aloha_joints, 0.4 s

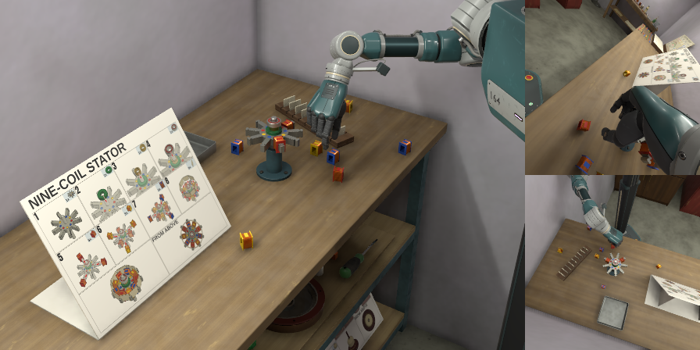R joints -45 42 44 116 87 -73 -59, 274 -399 916, 1 -1 -100, 71 70 0, 21, tips 15 22 124, 15 72 125, 7 44 74, -10 40 66, -21 39 60. Torso joints 783. Base. Camera 895 1049 1858, -25 -80 -55, -95 30 -1
[-0.790, 0.732, 0.775, 2.019, 1.518, -1.266, -1.025, 0.22, 0.015, 0.022, 0.124, 0.015, 0.072, 0.125, 0.007, 0.044, 0.074, -0.010, 0.040, 0.066, -0.021, 0.039, 0.060, 0.783, 0.000, 0.000, 0.000]

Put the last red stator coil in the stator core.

[-0.760, 0.761, 0.654, 1.892, 1.578, -1.309, -1.325, 0.22, 0.016, 0.022, 0.124, 0.015, 0.072, 0.125, 0.007, 0.044, 0.074, -0.010, 0.040, 0.066, -0.021, 0.039, 0.060, 0.783, 0.000, 0.000, 0.000]
